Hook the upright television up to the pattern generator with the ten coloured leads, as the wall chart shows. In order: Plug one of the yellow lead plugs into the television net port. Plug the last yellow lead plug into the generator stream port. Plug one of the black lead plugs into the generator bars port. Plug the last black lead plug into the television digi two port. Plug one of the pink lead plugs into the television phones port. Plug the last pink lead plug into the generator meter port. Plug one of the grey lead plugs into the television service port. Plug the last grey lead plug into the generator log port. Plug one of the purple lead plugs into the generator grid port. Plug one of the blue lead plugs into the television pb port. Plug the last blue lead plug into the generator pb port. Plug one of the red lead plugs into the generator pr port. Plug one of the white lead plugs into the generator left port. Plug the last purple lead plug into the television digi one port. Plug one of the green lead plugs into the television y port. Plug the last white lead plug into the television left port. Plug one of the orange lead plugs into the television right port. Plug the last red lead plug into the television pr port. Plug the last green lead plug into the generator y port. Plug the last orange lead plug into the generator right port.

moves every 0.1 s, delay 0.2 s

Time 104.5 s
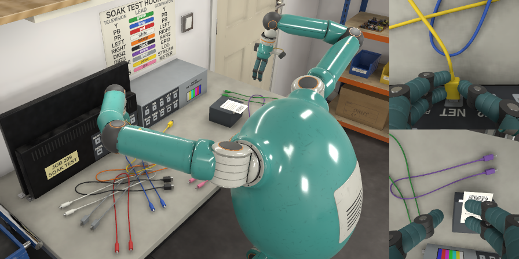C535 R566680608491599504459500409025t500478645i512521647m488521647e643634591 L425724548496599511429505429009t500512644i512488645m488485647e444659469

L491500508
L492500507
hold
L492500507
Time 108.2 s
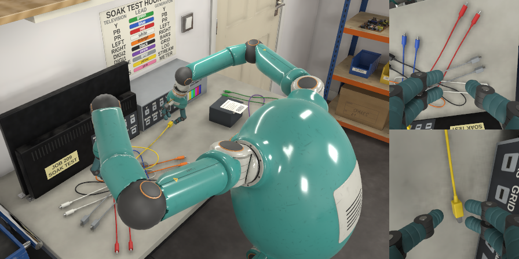C535 R474722587477596518417471548025t500478645i512521647m488521647e556651604 L441681452494599508420500440026t500522646i512479647m488479647e473634380

R503507504506495508500t500502499i500498499m500498499
R504510506506493509500t500507498i500495498m500495498
R504510506505493509500t500501500i500499500m500499500
R502511503503496506500t500505499i500496499m500496499
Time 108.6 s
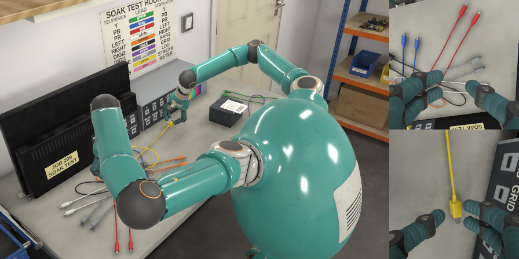C535 R475724589467592523418460540019t500482645i512518646m488518646e561653606 L441681452494599508420500440026t500522646i512479647m488479647e473633380

R501512500t500508498i500494499m500494499
R500511499t500500501i500500501m500500501
R499509500t500503500i500498500m500498500
R497506502t500495502i500503502m500502501
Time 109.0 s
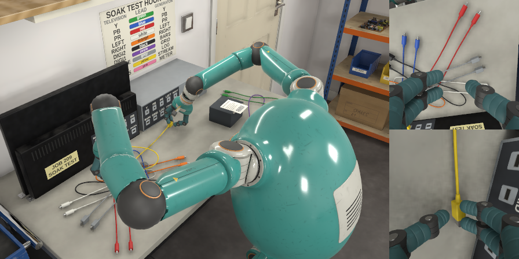C535 R475728590461589524418455536009t500487643i512514645m488514645e563655608 L441681452494599508420500440026t500522646i512479647m488479647e473634380

R495505503
R493505504m500502501
R493505504
R494504503
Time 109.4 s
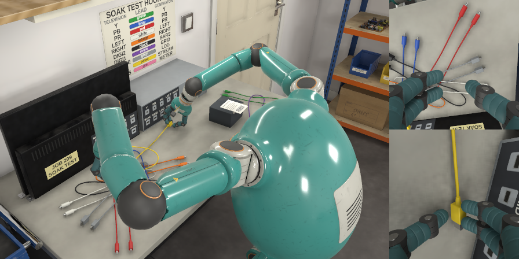C535 R473729590461589524419454536017t500483645i512518647m488517646e562657607 L441681452494599508420500440026t500522646i512479647m488479647e473633380

R495505503
R495505503i500498500
R495506503t500502501i500499500m500499500
Rt500500501i500497499m500497499
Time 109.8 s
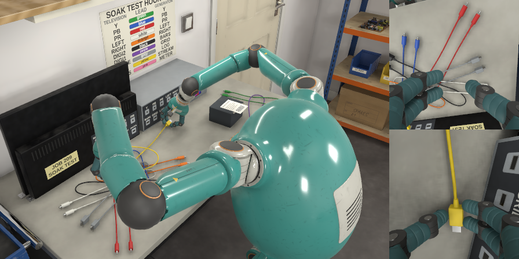C535 R471730592461589524419455536016t500485644i512518647m488518647e560657606 L441681452494599508420500440026t500522646i512479647m488479647e473633380

Rt500504499i500492497m500492497
Rt500507497i500487495m500488495
R500504501500500498500t500508496m500488495
R502502501497500492500t500508497m500488496e492494495
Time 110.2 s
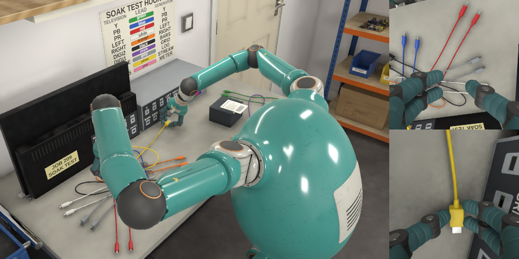C535 R470730592461589523419455536013t500487644i512517647m488517647e559658606 L441681452494599508420500440026t500522646i512479647m488479647e473634380

R505500500493500485500
R506500498491501481500
R506503497491501480500t500507497i500491497m500491497
R506504496491500480500t500509497i500490497m500490497
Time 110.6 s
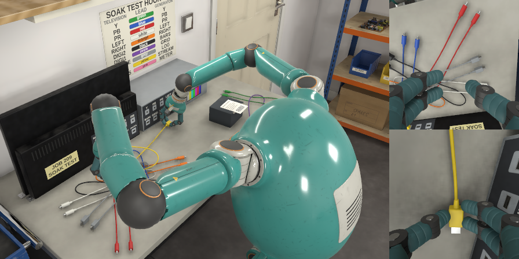C535 R471730592478596517412473539012t500487644i512516646m488516646e554656603 L441681452494599508420500440026t500522646i512479647m488479647e473633380

R507505496491500481500
R506504497494500487500
Rt500508497i500489496
hold
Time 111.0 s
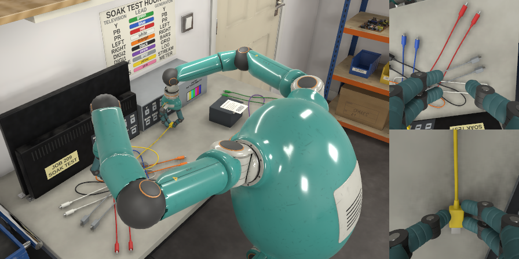C535 R474730590502600506409499541012t500488644i512516647m488517646e546657598 L441681452494599508420500440026t500522646i512479647m488479647e473633380

hold
R503495498t500510495i500487495m500487495
R505485496500498499500t500511495
R506475497500490500500t500509496i500489496m500490496
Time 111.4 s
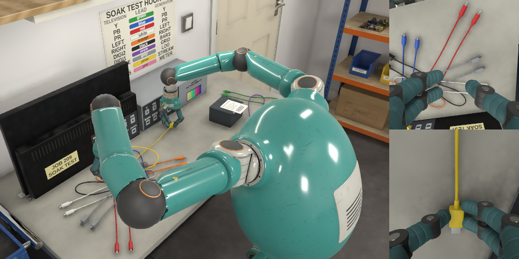C535 R475730590503600505409500541012t500487644i512516646m488516646e546657598 L441681452494599508420500440026t500522646i512479647m488479647e473633380

R507472496500480500500t500508497i500492497m500492497
R508474498500470500500e511484506
R508477500500464500500m500493498e512485506
R510479503500461500500t500509496m500492497e515488508
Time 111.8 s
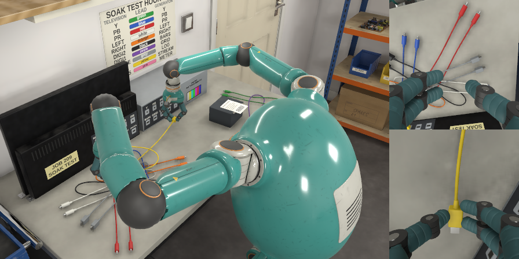C535 R478719588501600506401500515012t500486644i512515646m488516646e550651600 L441681452494599508420500440026t500522646i512479647m488479647e473633380

R512481506500461499500m500493498e516491508
R514488511500462499500e518496509
R514494516500461500500t500508497e519497509
R512503519500461499500e517503508
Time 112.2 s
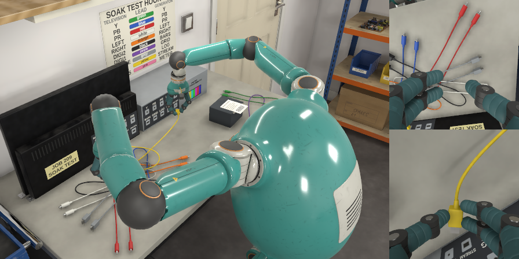C535 R482711591498600506409500459012t500486644i512516646m488516646e557647604 L441681452494599508420500440026t500522646i512479647m488479647e473633380

R507508520500463499500
R498516521500474500500t500508497i500495499m500491498
R492523521500484500500t500508497i500499501m500490497
R488523517i500498500m500489496
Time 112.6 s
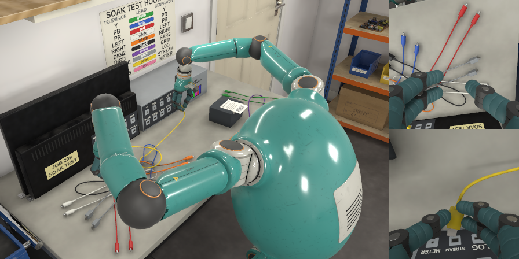C535 R485714599495600503440500420008t500488644i512511645m488516647e562650606 L441681452494599508420500440026t500522646i512479647m488479647e473633380

R488518512501498500500t500509496i500497499m500487495
R493511506
R498504502
hold
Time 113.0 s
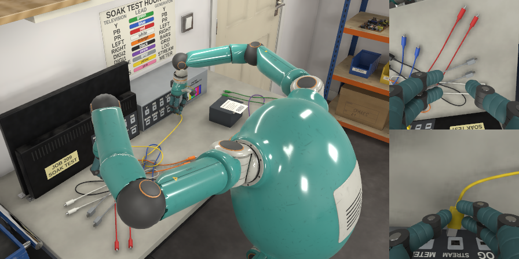C535 R480722605496600503445500416008t500489644i512511645m488516647e558655605 L441681452494599508420500440026t500522646i512479647m488479647e473633380

hold
R497501502499496500500t500510496i500496499m500485494
R494501505498492500500
R492501506497491500500t500511495
R492501506497492500500i500495499m500484494
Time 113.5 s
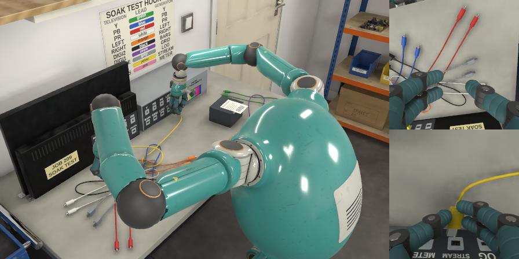C535 R480723605495600502448500414007t500489644i512511645m488516647e557656604 L441681452494599508420500440026t500522646i512479647m488479647e473633380

R494501505498495499500
R495501504i500493497m500490496
R496501503
R497501503
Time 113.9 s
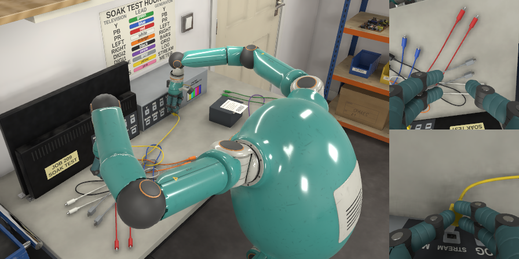C535 R477723608496600498456497410000t500493642i512507645m488512646e553657603 L441681452494599508420500440026t500522646i512479647m488479647e473633380

R497500504
R496500504t500508497i500498499m500489496
R497500502
hold
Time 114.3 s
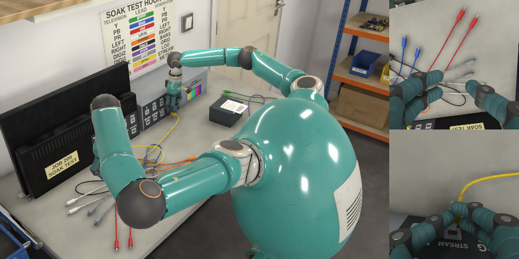C535 R475723609496600498456497410000t500493642i512504643m488513646e552658602 L441681452494599508420500440026t500522646i512479647m488479647e473633380

hold
Rt500507496
hold
R500498499502503500500t500501499i500503501m500493497
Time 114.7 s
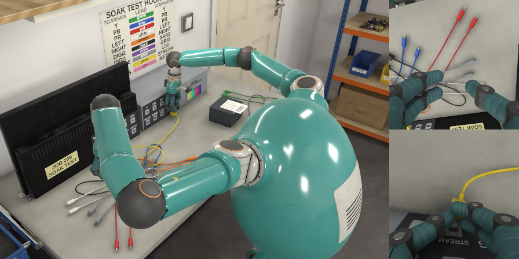C535 R475723609496600498456497410000t500494643i512504643m488513647e551658601 L441681452494599508420500440026t500522646i512479647m488479647e473633380

R501496498504507500500t500491502i500512503m500502499
R502495497505509499500t500484503i500517504m500508500
R502495496505509499500t500484503i500515503m500510501
R501495496504509499500e498491499
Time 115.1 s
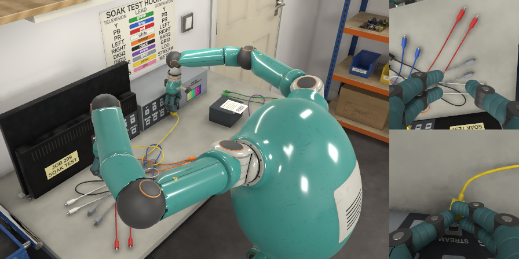C535 R475722609496600502450500413004t500490643i512510645m488513646e552656602 L441681452494599508420500440026t500522646i512479647m488479647e473633380

R501496497504509499500t500496500
R501496497504509498500t500499500
R501495497504509498500
R501497498503505499500
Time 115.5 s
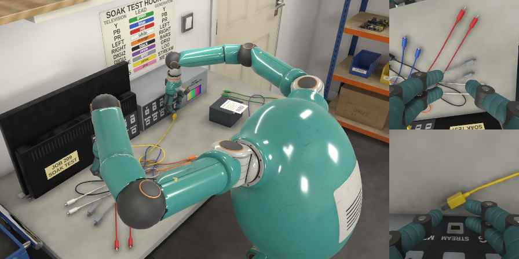C535 R476720607499600510439507421028t500477645i512521647m488522647e551653601 L441681452494599508420500440026t500522646i512479647m488479647e473633380

hold
hold
hold
R503507497499512505500t500501500i500499500m500499500
